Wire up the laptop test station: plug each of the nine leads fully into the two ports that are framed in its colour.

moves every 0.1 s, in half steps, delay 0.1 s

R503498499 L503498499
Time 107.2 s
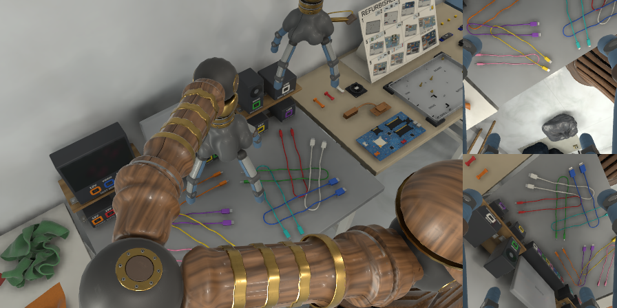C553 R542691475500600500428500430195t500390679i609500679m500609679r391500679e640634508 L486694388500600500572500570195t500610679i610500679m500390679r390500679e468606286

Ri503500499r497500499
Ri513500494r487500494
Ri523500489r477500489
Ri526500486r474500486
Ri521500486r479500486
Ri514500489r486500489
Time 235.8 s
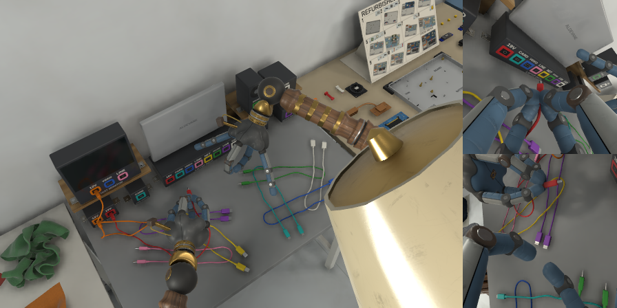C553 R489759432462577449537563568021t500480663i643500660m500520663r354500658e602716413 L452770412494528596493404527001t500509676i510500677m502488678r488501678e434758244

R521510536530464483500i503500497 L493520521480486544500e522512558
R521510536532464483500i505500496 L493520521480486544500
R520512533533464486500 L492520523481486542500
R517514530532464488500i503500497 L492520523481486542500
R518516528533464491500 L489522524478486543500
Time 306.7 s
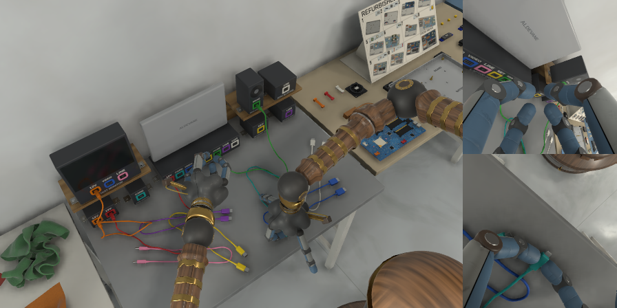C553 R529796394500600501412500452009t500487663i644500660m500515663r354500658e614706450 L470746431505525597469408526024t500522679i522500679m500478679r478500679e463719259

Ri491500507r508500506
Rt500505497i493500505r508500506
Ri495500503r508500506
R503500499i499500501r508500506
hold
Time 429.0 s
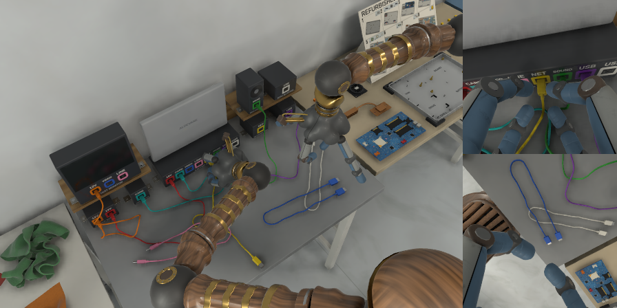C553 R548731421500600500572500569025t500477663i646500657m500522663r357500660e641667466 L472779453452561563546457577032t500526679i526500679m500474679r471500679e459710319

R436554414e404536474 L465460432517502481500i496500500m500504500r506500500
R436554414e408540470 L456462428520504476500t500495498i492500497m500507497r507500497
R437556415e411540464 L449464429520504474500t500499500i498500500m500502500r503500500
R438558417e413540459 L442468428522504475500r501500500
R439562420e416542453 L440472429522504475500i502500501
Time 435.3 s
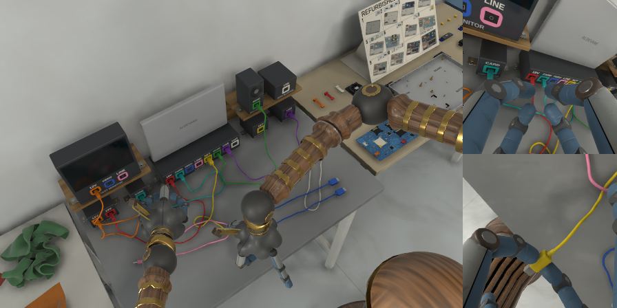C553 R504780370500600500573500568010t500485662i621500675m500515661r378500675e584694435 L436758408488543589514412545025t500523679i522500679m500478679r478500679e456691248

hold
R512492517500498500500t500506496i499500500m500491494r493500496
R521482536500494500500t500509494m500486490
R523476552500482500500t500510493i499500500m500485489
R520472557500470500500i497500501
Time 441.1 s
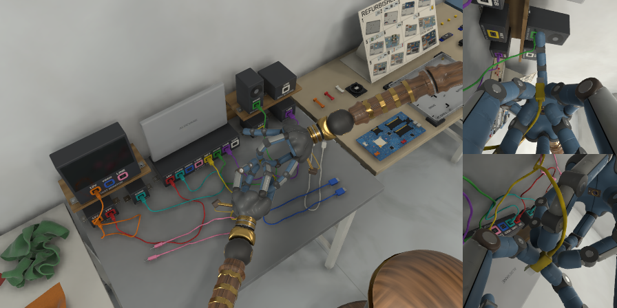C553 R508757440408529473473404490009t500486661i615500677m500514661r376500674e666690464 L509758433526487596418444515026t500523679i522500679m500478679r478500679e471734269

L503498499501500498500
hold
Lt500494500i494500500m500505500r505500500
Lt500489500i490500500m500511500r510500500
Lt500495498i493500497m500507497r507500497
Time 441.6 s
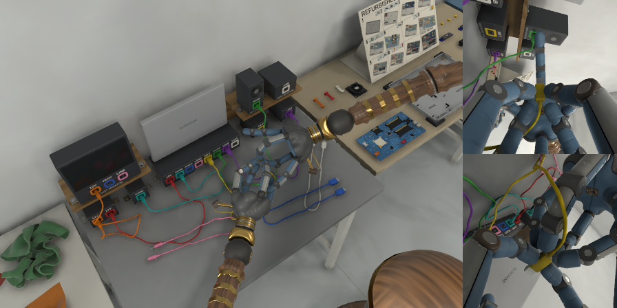C553 R508757440408529473473404490009t500486661i615500677m500515661r376500674e666690464 L509758434526485595417446514021t500520679i520500679m500479679r480500679e471733270

Lt500499499i498500499m500502499r502500499
Lt500499500i499500500m500501499r501500499
Lt500492497i491500496m500511495r511500495
Lt500486493i480500489m500521489r521500489
Lt500484490i476500484m500525484r526499484
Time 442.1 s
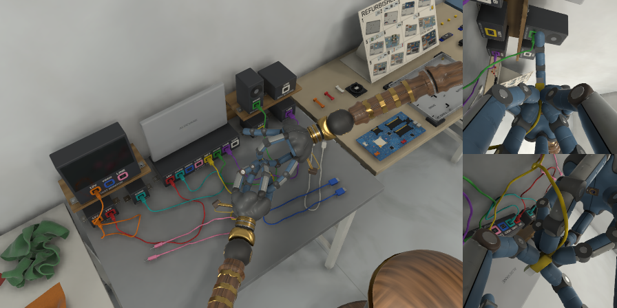C553 R508757440408529474473404490009t500486661i615500677m500515661r376500674e666690464 L509758434526485595417446514006t500512677i512500677m501486677r486501678e471734270

hold
hold
hold
hold
Li479500486
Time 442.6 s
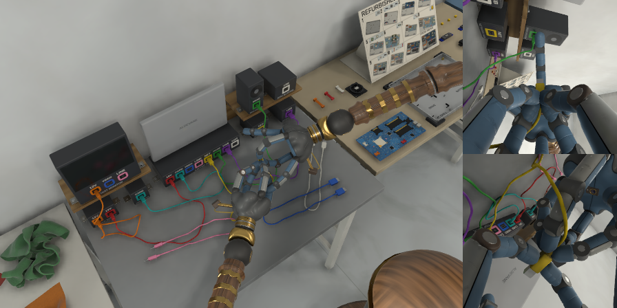C553 R508757440408529474473404490009t500486661i615500677m500515661r376500674e666690464 L509758434526485595417446514002t500510676i511500676m501488677r488502677e471734270

L504498500
L507498499
hold
L507496499
hold
Rt500505497m500491494r497500499
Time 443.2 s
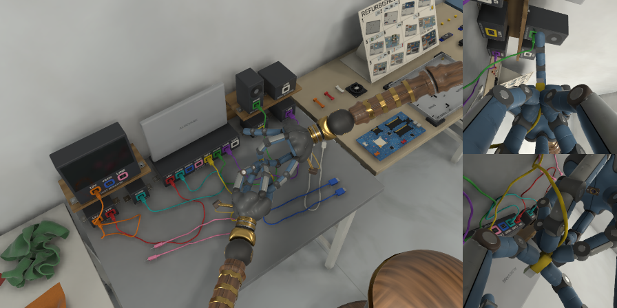C553 R508757440408529474473404490009t500486661i615500677m500515661r376500674e666690464 L509758433526485595417446514002t500510676i511500676m501488677r488502677e472734269

Rt500500501m500499500r499500500
Rt500499500m500501500
R499500497t500498500m500501500r501500501
Rt500498499m500502499
Rt500497500i502500499m500503500r499500499 L503498499r522498485
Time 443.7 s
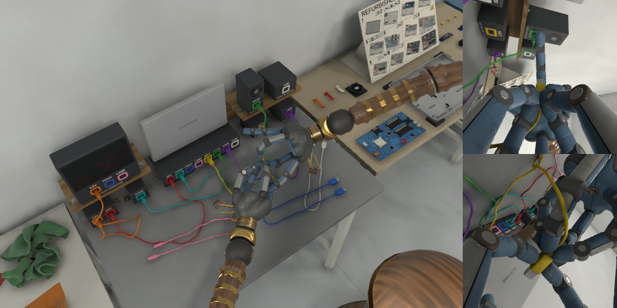C553 R508757440408529474473404490013t500484662i615500677m500516662r376500674e666690464 L509758433526485595417446514002t500510676i511500676m502488677r488502677e472734269

Rt500494500i514500493m500507500r489500493
Rt500494501i521500489m500506501r484500489
Rt500496501i517500490m500504501r484500488
Ri515500490r491500493
Ri511500491r493500494
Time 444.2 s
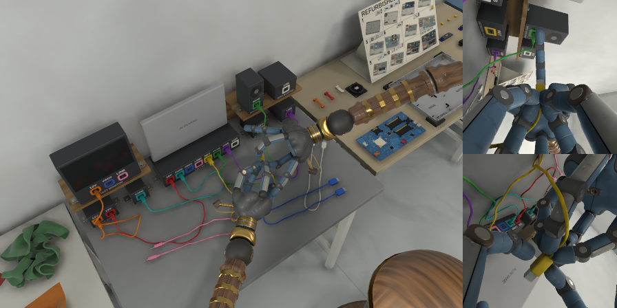C553 R508758440408529473473404490026t500477662i635500666m500523662r361500663e666690464 L510758434526485595417446514002t500510676i510500676m502489677r488502677e472734270

Ri509500493r495500495
hold
Ri505500496
Ri502500498r498500499
hold
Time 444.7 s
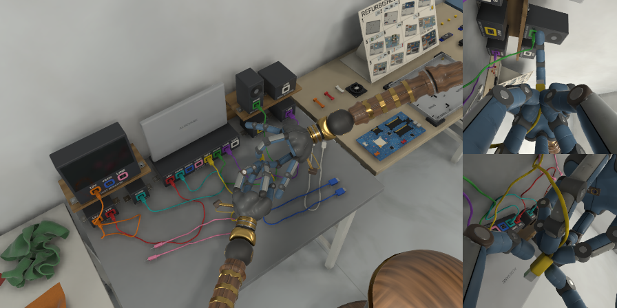C553 R508758440408529473473404490026t500477662i645500659m500523662r355500658e666690464 L510758434526485595417446514002t500510676i510500676m502489677r488502677e472734270

Ri502500498
hold
hold
L500498500
hold
hold
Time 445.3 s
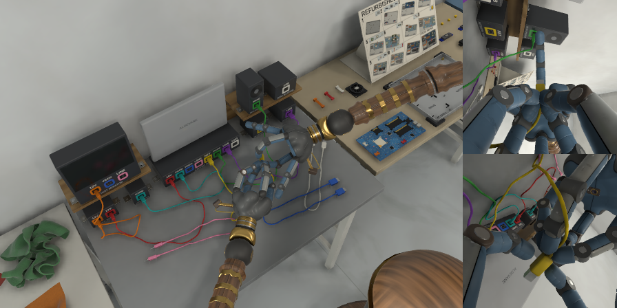C553 R508758440408529474473404490026t500477662i644500660m500523662r354500657e666690464 L509758434526485595417446514002t500510676i510500676m502489677r488502677e471734270

hold
R513494501
R526492505
R535490509
R545488512499502497500 L502498501
R559488515501510492500 L502496510504498506500
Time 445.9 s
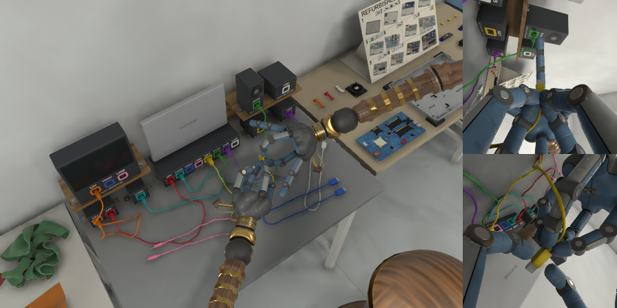C553 R512756441408529474473404490026t500477662i644500660m500523662r354500658e670688464 L509758434526485595417446514002t500510676i510500676m502489677r488502677e471734270

R571486519504518486500t500497500m500503500 L505494522504498515500
R576486521504524477500 L516494533506496525500
R576486521503530473500 L523494541509494533500
R574486520502532470500 L533498548509492539500
R574488520501532470500 L539500550505490542500
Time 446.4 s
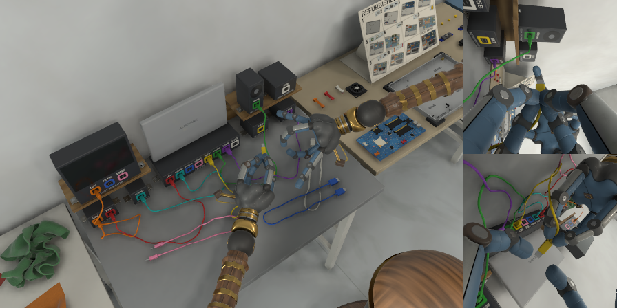C553 R531753448411544492456410495032t500474663i644500660m500526662r354500658e691685460 L512757441527484595428431509002t500510676i510500676m502488677r488502677e475739275

R576488521498532471500 L539502546496486542500
R575488523495532472500 L537504539489482543500
R577490524495532472500 L534506533487482544500
R577490524493532471500e516454498 L529508528485482544500e589562522
R577490524491532472500e511446500 L527510528483480543500e574546531
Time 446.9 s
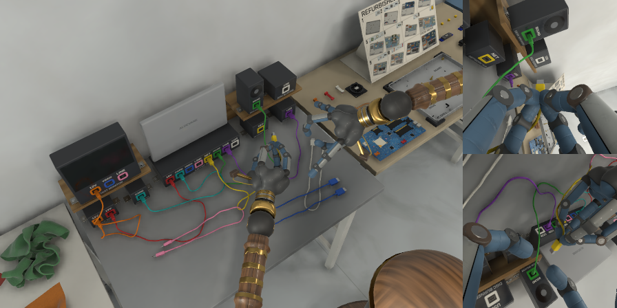C553 R553751456427567516435426514032t500474663i644500660m500526662r354500658e704677456 L522759454518499598461408506002t500510676i510500676m502488677r488502677e495757281

R577490528491532472500 L527512528481480542500e556532541
R577490528490532474500 L527514528481482542500e545522547
R576490526487532475500 L526518525483484543500e533516552
R576490526485532474500 L526520525482484545500e523508556
R574490527483532475500 L524520524480484544500
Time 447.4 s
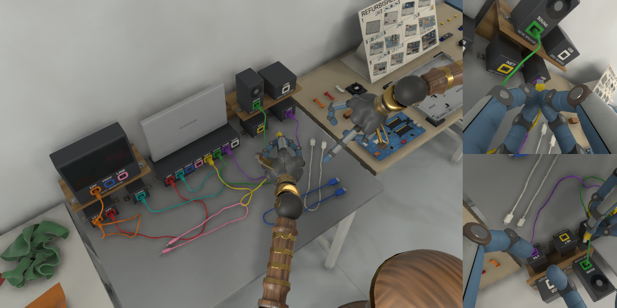C553 R579750465456586527427448545032t500474663i644500660m500526662r354500658e709658454 L529765463496521598504402521002t500510676i510500676m502488677r488502677e510765295

R571490528482532477500 L522522523481486542500
R569492527481532478500 L521526522482486540500
R562492523480530480500 L516526523481484537500
R557492524480528480500 L514528522480484535500e498482578
R556492523480528482500 L509530524481484533500e473464593
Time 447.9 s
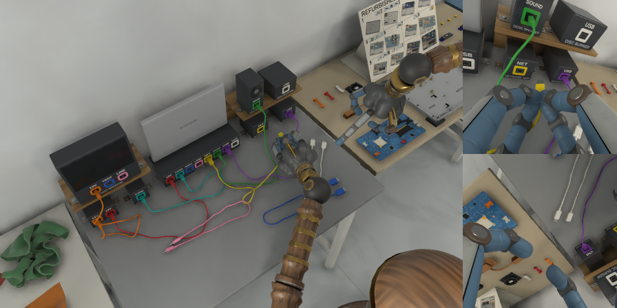C553 R597748471479595521435470570032t500474663i644500660m500526662r354500658e710648453 L532771470474532591533414540002t500510676i510500676m502488677r488502677e515766309

R554492522479530484500 L501530527482482531500e470454605
R556492521478528486500 L495532531485480528500t500492495i485500491m498516490r516498490e477446610
R558492522479526488500 L479534537488482523500t500490494i483500489m498518488r518498488e487448597
R557494519484522491500 L466534537491488516500t500492495i486500491m499516490r516498490e499464570
R548496515490512493500 L464526527494494508500t500490494i483500489m499518488r518498488
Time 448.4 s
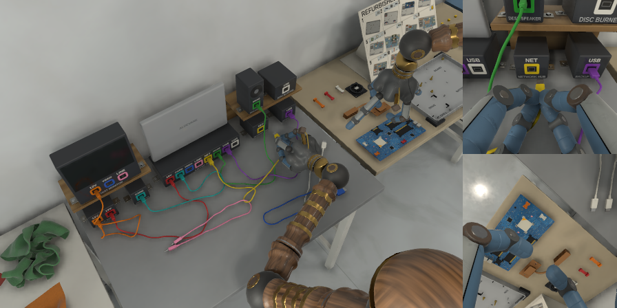C553 R616747478498600503457497590032t500474663i644500660m500526662r354500658e713642450 L529782479448535578546435560002t500510676i510500676m501488677r488502677e509752338

R535494509 L470514517t500488492i480500487m499521486r521498486
R516496503501502498500 L480504511r522498486
L490500507t500492496i486500492m498515491r515498491
R499498497500500500500 L496500505
hold
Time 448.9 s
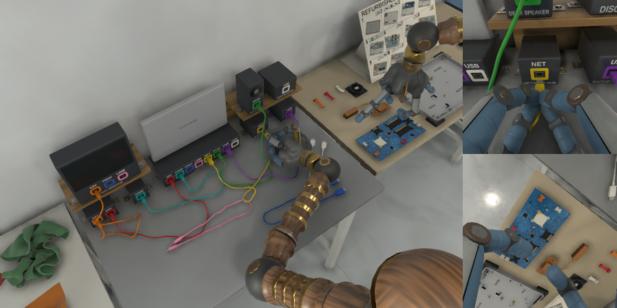C553 R622746480500600500460500592032t500474663i644500660m500526662r354500658e716642448 L523785484446536576546437562002t500510676i510500676m501488677r488502677e508751340

Lt500492495r516498491
Li485500491m499516491
Lt500491495r516498490
hold
hold
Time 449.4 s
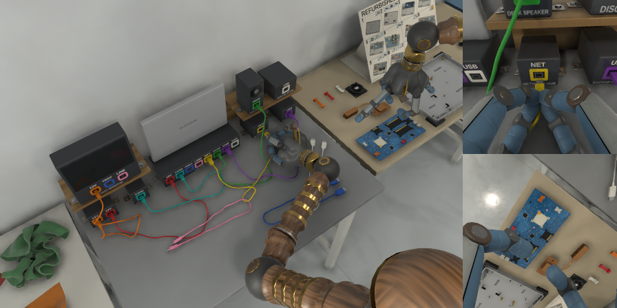C553 R622746480500600500460500592032t500474663i644500660m500526662r354500658e716642448 L523786484446536576546437562002t500510677i511500677m501488677r487502678e508751340

Lr517498490
R497498497 L497498497
R495498496 Lt500503502i503500502m499497501r498498501
Lt500501500i500501500m499501499r502498499
Lt500494496i489500494m498512493r512498493
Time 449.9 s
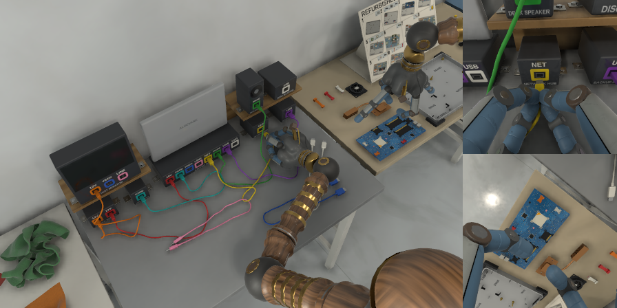C553 R622746480500600500460500592032t500474663i644500660m500526662r354500658e716642449 L523786484446536576547437562006t500511678i512500678m501486678r486501679e508751340

Lt500486491i479500486m499523486r523499486
Lt500484490i476500484m499525483r525499483
Li478500485m498524484
L498496499499500502500
L495496502496500505500
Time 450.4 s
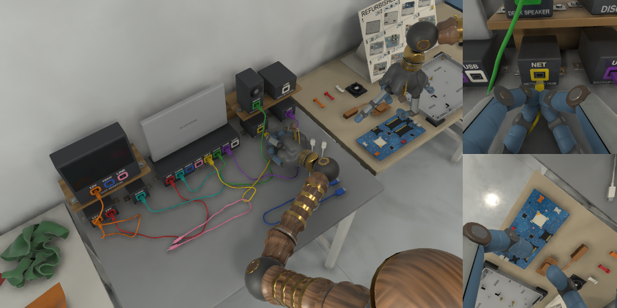C553 R622746480500600500460500592032t500474663i644500660m500526662r354500658e716642449 L523786484446536576547437562001t500509676i510500677m502488677r488501677e508751340

L494496504494502508500
L496496505494502508500
L496496505496500505500
L494496504
L494498504
